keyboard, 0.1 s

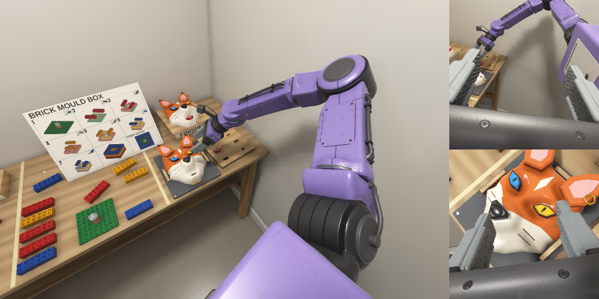R -114 551 533, -71 71 1, 2 0 100, 70. L -381 191 -61, 71 7 70, 70 1 -71, 94. Base. Head -45 48. Camera 699, 0 74 67, 100 0 0

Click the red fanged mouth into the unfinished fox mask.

R> d7 f4 w7 e4
